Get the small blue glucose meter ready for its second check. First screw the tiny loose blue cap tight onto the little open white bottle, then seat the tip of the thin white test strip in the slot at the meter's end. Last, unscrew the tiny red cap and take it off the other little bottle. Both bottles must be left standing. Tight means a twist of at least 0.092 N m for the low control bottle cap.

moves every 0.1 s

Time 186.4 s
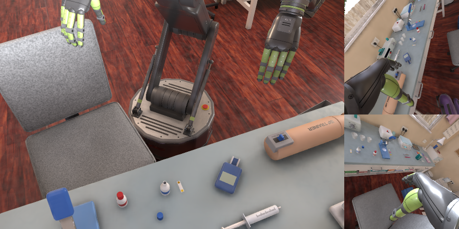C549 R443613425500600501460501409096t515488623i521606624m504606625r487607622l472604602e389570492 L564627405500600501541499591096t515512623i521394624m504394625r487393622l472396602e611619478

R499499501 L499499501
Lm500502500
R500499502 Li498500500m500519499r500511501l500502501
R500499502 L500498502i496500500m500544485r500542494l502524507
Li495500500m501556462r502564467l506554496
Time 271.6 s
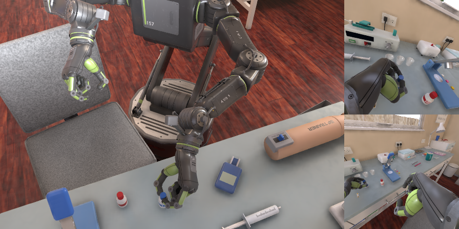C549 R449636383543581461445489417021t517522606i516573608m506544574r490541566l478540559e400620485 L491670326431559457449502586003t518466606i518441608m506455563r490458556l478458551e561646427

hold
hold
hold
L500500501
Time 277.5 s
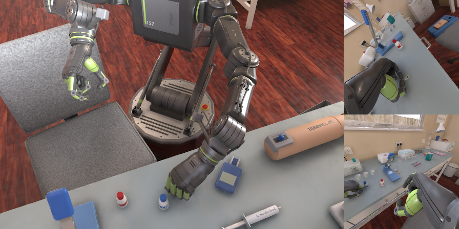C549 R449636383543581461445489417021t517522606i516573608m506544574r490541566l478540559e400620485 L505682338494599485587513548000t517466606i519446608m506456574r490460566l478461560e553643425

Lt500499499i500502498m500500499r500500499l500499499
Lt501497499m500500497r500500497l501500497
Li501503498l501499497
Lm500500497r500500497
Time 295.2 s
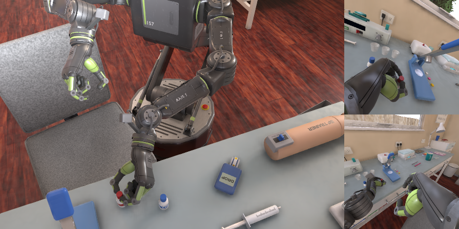C549 R449636383543581461445489417021t517522606i516573608m506544574r490541566l478540559e400620485 L464670327433550446438501578006t517469607i518440608m506456574r490460566l478461560e538645425

Li500501500
Lt500499498i500502498r500500499
Lt501497498i501505497m500500497r500500497l501499498
Lt501496497i501507496l501499497
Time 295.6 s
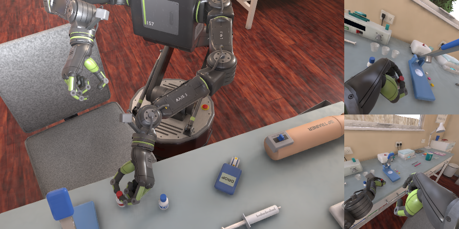C549 R449636383543581461445489417021t517522606i516573608m506544574r490541566l478540559e400620485 L464670327433550446438501578005t517468606i518441608m506456574r490460565l478461559e538645425

Li501506497m500500497r500500497
Lt500495498i501507497m500500497r500500497l501500497
Lm500500497r500500497
Lm500500497r500500497l500500498
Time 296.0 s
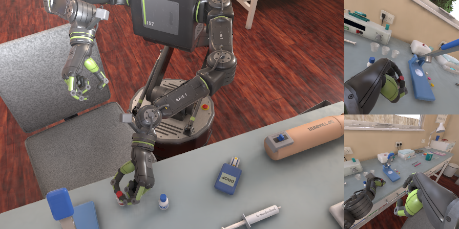C549 R449636383543581461445489417021t517522606i516573608m506544574r490541566l478540559e400620485 L464670327433550446438501578003t518467606i518442608m506456569r490460561l479461555e538645425

Lm500500497r500500497l500500498
L500497502500501500500
L502489503500503500500m500500497r500499497l500499498
L504481505499505500500
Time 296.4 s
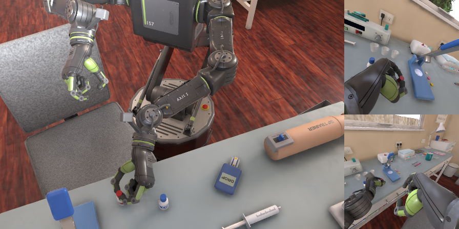C549 R449636383543581461445489417021t517522606i516573608m506544574r490541566l478540559e400620485 L465669328431550447439501580003t518467606i518442608m506456566r490460558l479460553e539645425

L508484509499510500500m500500497l500499498
L512492513500515500500e534494500
Re501500499 L515496514500518500500m500499498r499499499l500499499e536494502
Re501502499 L514498515500519499500e532495504
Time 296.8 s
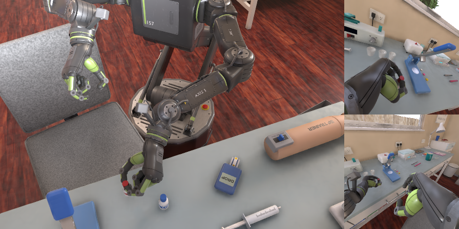C549 R449635383543581461445489417021t517522606i516573608m506544574r490541566l478540559e400619485 L469665333422550461456502590003t518467606i518442608m506456563r490459557l478459551e552642425

Re501502499 L513500515500519499500e528495505
L513498515500518500500
L513498514500517500500
Rt500502500i500498499 L512499513500517500500e516505504
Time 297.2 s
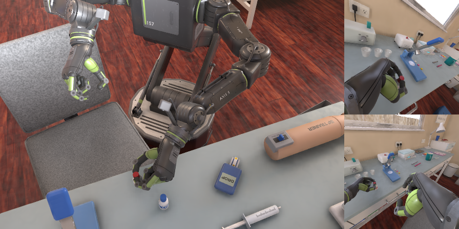C549 R449636383543581461445489417021t517522606i516573608m506544574r490541566l478540559e400620485 L475665339415550484482501598004t518467606i518442608m506455563r490458556l478458551e564639427

R507500499i500497499r500500499 L512499513500517500500e514517504
R518503495t500501500i500499500r500499500 L512500515500518500500e511524504
R529506491t500502500i500498500r500500499 L513499516499519500500e507525503
R536505488t500500501i500500501r500499500 L513498516499519500500
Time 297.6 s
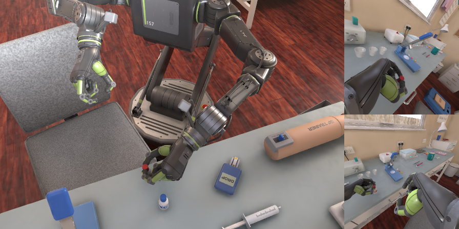C549 R455637381543581461445489417019t517523606i517571608m506544574r490540566l478540559e406620482 L479665345413550503504501600004t518467606i518442608m506455563r490458556l478458551e569648429

R537510487498500498500t500499500 L512498515499519500500
R534517486496499495500t500499500 L511498515499519500500
R528524484493498493500 L510499515500518499500
R524529484491498491500i500500499r500501500 L509500515500517499500
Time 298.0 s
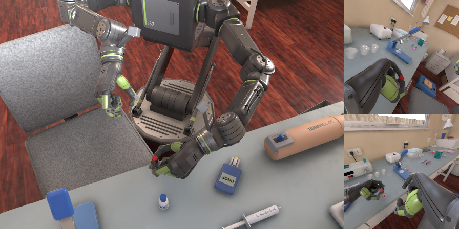C549 R472645374549576457445488417019t517523606i517571608m506544574r490540566l478540559e415625476 L486665353418550529535501594003t518467606i518442608m506455563r490458556l478458551e567652429

R522531484490498489500 L508501514500516500500
R522531485490497489500 L508502512500513500500
R521533485490498490500 L505506508499509500500
R520534485491498491500 L502510504
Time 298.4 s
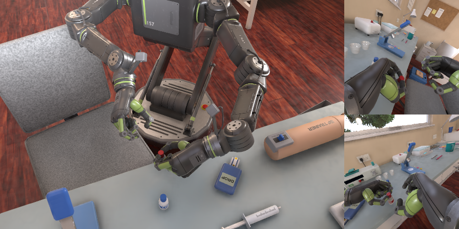C549 R483658366561561449446485417019t517523606i517570607m506544574r490541566l478540559e420639472 L490667357425550544552502585003t518467606i518442608m506455562r490458556l478458551e563653428

R516532488494499494500 L500508502500501500500
R512529491497500497500 L500502502
R509524494
R506519496
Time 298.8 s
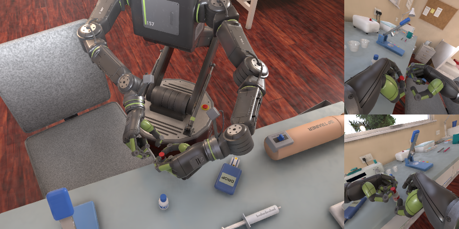C549 R489671361565554447446484417019t517523606i517570607m506544574r490541566l478540559e427650471 L490669358426550545553502585003t518467606i518442608m506455562r490458556l478458551e563654428

R503511498500500500500 L499499501
hold
R499499502
hold
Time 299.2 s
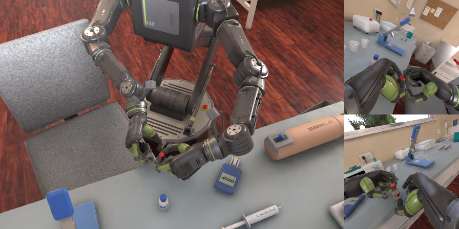C549 R490675360565554447447484417019t517523606i517570607m506544574r490541566l478540559e429651471 L490669358426550545553502585003t518467606i518442608m506455563r490458556l478458551e562654428

hold
R502501499 L500499501501500501500
R506504495 L501501501502500502500
R510505493 L501502501502500503500
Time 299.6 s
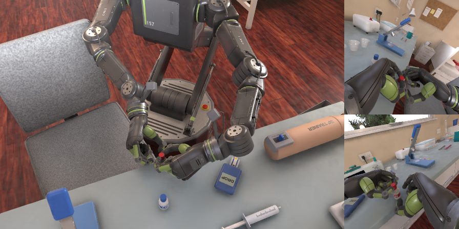C549 R491676359565554447447484417019t517523606i517570607m506544574r490541566l478540559e432652470 L490670358425548546553502585003t518467606i518442608m506455563r490458556l478458551e562654428

R511504493 L501502501501500503500t499496498i502508496r500499499
R509502494 L501500502501500502500
R506501496 L500499502
R503499498 L500499502500500501500
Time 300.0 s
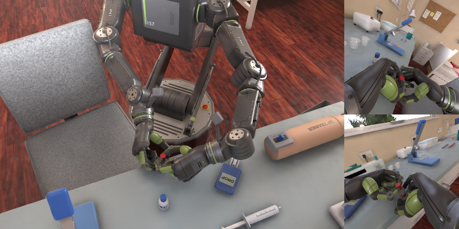C549 R495678356565554447447484417019t517523606i517570607m506544574r490541566l478540559e441652469 L490670357423545546552502585003t517467606i519442608m506455563r490457556l478458551e561655428

hold
hold
R500499502 L499499501
hold
